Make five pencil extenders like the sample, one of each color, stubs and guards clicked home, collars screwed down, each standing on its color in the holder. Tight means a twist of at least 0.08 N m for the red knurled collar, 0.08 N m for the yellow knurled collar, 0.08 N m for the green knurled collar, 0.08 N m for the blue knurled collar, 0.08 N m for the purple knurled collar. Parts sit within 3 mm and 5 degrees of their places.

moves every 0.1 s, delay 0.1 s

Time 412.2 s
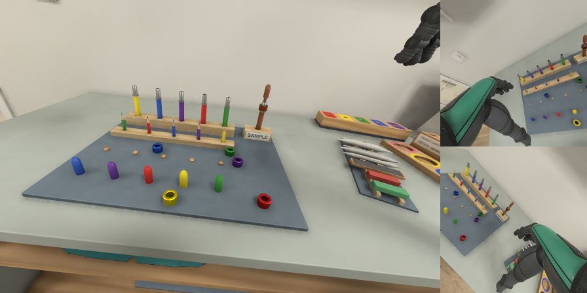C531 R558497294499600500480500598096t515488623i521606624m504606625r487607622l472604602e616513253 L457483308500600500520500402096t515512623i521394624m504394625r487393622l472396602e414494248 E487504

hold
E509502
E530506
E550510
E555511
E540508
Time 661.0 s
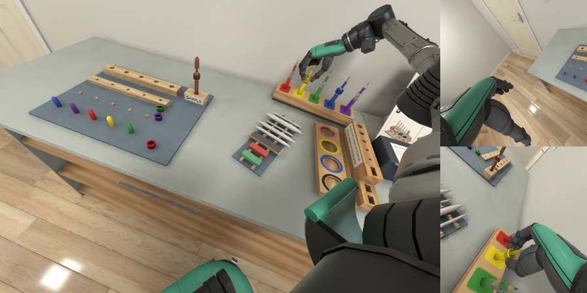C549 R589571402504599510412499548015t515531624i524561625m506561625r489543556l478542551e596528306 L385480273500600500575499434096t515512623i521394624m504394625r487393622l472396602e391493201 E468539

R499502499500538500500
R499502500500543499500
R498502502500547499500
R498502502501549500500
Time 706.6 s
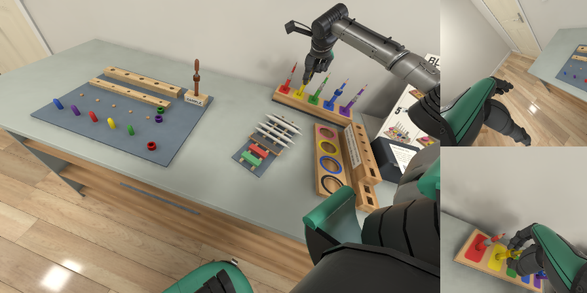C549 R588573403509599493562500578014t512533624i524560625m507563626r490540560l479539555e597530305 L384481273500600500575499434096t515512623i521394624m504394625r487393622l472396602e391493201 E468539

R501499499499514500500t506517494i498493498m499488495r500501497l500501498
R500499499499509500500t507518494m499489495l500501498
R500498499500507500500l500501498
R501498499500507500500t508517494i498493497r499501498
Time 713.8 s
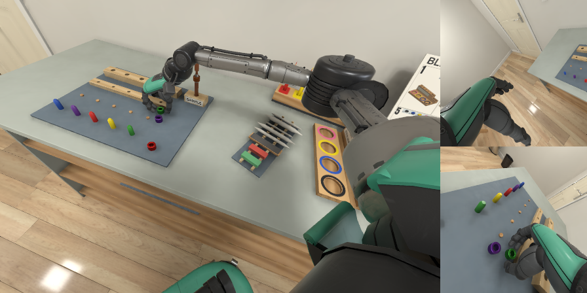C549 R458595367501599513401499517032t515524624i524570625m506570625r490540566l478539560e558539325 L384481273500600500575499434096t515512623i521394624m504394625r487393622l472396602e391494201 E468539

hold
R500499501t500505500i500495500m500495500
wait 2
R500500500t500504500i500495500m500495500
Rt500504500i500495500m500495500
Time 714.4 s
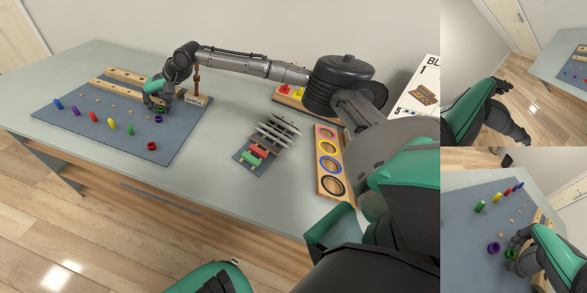C549 R458595368501599513402499517022t515528624i524565625m506566625r490540566l478539560e558539325 L384481273500600500575499434096t515512623i521394624m504394625r487393622l472396602e391494201 E468539

Ri500495500
Rt500499500i500499500m501500500
Rt500504499i500498499m500499499r500500499
R500499500t501509497i499497498m500497498r500500497l501501498
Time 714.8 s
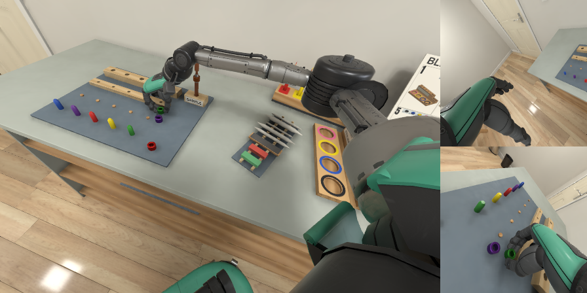C549 R458595368501599513402499517018t515529625i524562626m506563625r490540566l478539560e558539325 L384481273500600500575499434096t515512623i521394624m504394625r487393622l472396602e391494201 E468539

R500496500t501511497i499496499m500496498
R501489500500501500500i499496499m500495499r500500497l501501497
R508472501500502500500i499495499r500500497l501500497
R516456503500503500500
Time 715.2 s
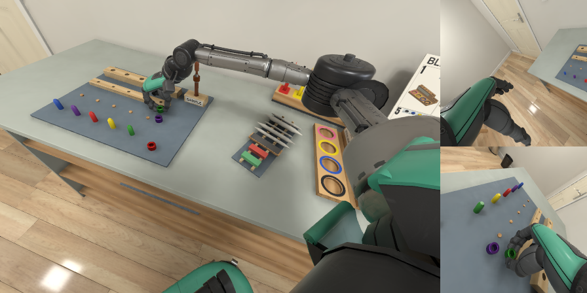C549 R458592368501599513402499518016t515531624i524562625m506562625r490540563l479540557e559537324 L384481273500600500575499434096t515512623i521394624m504394625r487393622l472396602e391494201 E468539

R527453506500503500500m500495498r500500497l500500498
R536458507500503500500r500500497l500500498
R544465508500503500500e534487490
R548470509500503500500r500501497l500501498
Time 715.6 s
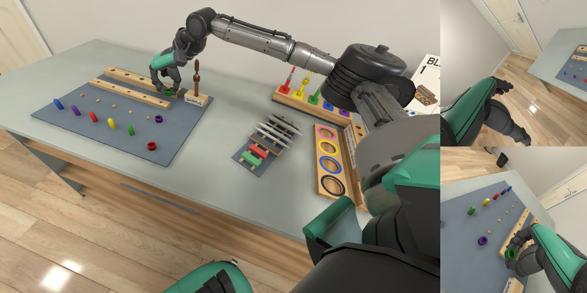C549 R470574370501599513403498522016t515531624i523561625m506562625r490540559l479540554e571531322 L384481273501600500575499434096t515512623i521394624m504394625r487393622l472396602e391494201 E468539

R550474510499503500500
R552477510499503499500
R553480510499503499500r499501499l500501498
R554483510499503500500
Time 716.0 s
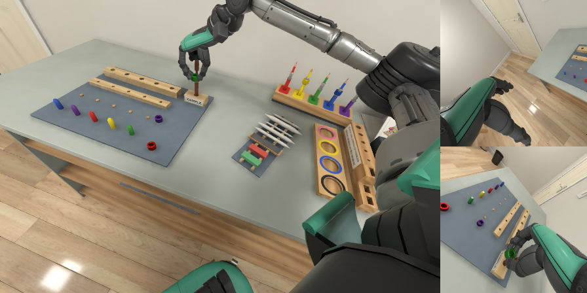C549 R492563374502599513404498527016t515531624i523561625m507562625r490541557l479541552e584530315 L384481273501600500575499434096t515512623i521394624m504394625r487393622l472396602e391493201 E468539

R554485510500503500500
R554486510500503499500r500502499
R555487510499503499500
R555488511499503500500
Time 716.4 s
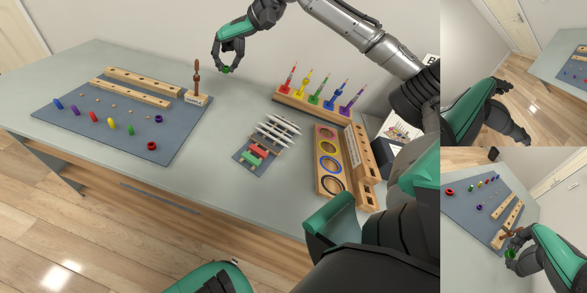C549 R515557378502599513405498531016t515531624i523561625m507562625r490543556l478541551e595530308 L384481273501600500575499434096t515512623i521394624m504394625r487393622l472396602e391493201 E468539

R555490511500503500500
R555491511500503499500
R555492511500503499500
R555493510500503500500
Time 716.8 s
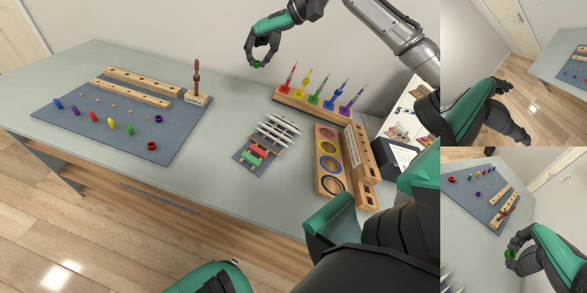C549 R538553383503599513406498535016t515531624i523561625m507562625r490543556l478541551e601530302 L384481273500600500575499434096t515512623i521394624m504394625r487393622l472396602e391493201 E468539

R556494510500503500500
R556495510500503500500
R555496511500503499500
R555497511499503499500
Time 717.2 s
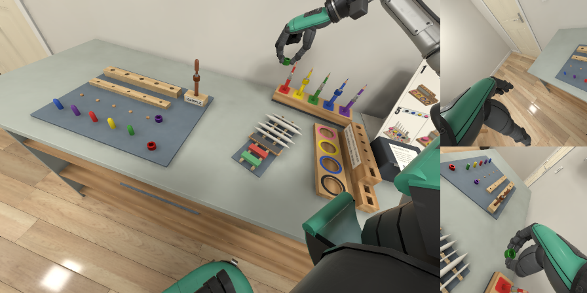C549 R562550387503599513408497539016t515531624i523561625m507562625r490543556l478541551e604530298 L384481273500600500575500434096t515512623i521394624m504394625r487393622l472396602e391493201 E468539

R555498511500503500500
R556499511500503500500
R556502510500503499500
R553504510500503499500e488493513
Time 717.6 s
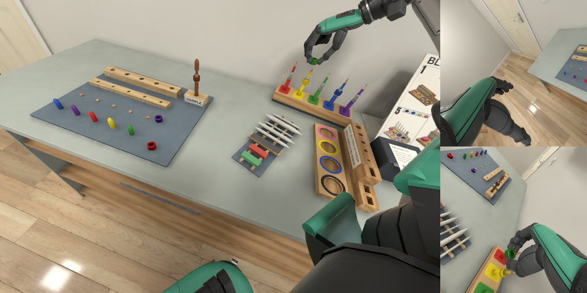C549 R585550392503599513410497543016t515531624i523561625m507562625r490543556l478541551e602529301 L384481273500600500575500434096t515512623i521394624m504394625r487393622l472396602e391493201 E468539

R542508508500503499500e490493511
R529510505500503499500
R515507503
hold
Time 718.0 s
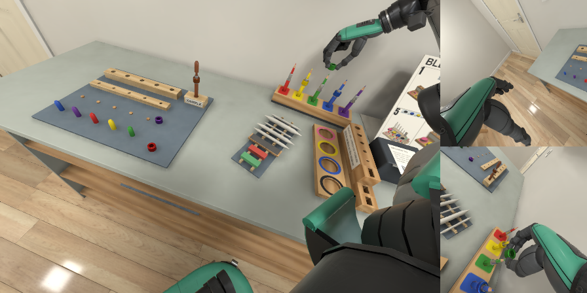C549 R601555395504599512412498547016t515531624i523561625m507562625r490543556l478541551e598528305 L384482274500600500575499434096t515512623i521394624m504394625r487393622l472396602e390494201 E468539

hold
hold
hold
hold
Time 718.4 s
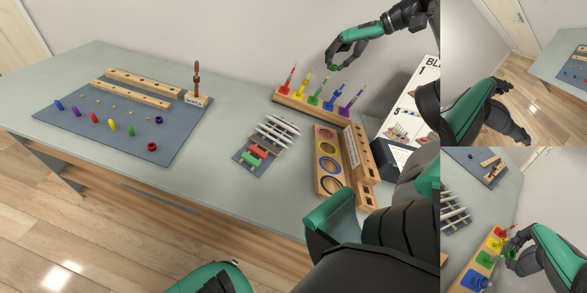C549 R602554395505599512412498547016t515531624i523561625m507562625r490543556l478541551e598528305 L384482274500600500575500434096t515512623i521394624m504394625r487393622l472396602e391494201 E468539

R501504500499501500500
R501507500497501500500
R501511500
R500514501
R500519500
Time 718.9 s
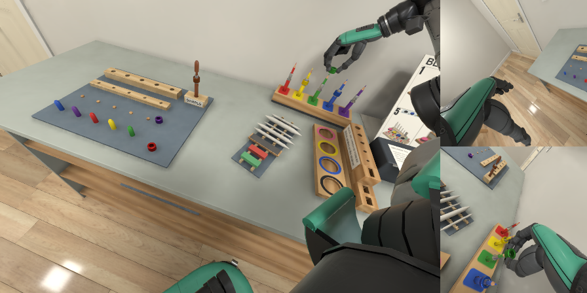C549 R602558395505599510412500548016t515531624i523561625m507562625r490543556l478541551e597529306 L384482274500600500575499434096t515512623i521394624m504394625r487393622l472396602e391494201 E468539

R500520499
R501516499
R500510500
R499506500
